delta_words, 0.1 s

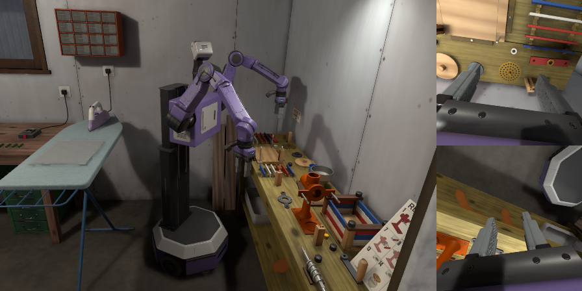R 134 600 1174, 0 100 0, -64 0 77, 44. L 421 518 1865, 0 100 0, -4 0 100, 94. Base. Camera 760, 1 38 93, 100 -4 0

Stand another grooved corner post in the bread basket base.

R right 0 L up 1 tipaway 0 B500500425
